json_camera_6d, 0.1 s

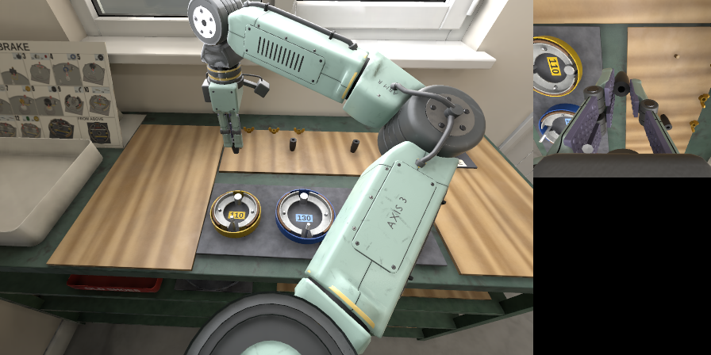R -79 -99 558, 0 66 75, 5 -75 66, 18. Base. Camera 493, 0 -67 -74
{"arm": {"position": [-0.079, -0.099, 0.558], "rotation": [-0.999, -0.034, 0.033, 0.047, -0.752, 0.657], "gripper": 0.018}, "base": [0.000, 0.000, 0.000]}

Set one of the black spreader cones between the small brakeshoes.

{"arm": {"position": [-0.077, -0.050, 0.516], "rotation": [-0.999, -0.035, 0.033, 0.048, -0.742, 0.669], "gripper": 0.000}, "base": [0.000, 0.000, 0.000]}
